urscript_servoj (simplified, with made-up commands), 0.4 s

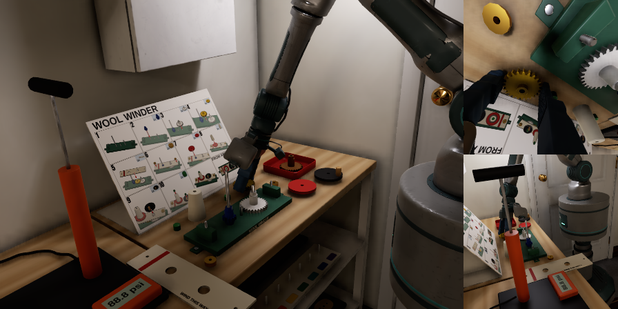R joints -12 40 116 63 15 -73, 560 169 25, 24 28 -93, -43 89 16, 63. Torso joints 150. Base. Camera -129 870 517, 66 -65 -37, -71 -70 -6
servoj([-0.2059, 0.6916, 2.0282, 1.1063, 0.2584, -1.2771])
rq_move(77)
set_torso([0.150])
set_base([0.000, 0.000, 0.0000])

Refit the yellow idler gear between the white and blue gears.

servoj([-0.2189, 0.5674, 2.0363, 0.7988, 0.4389, -1.2417])
rq_move(109)
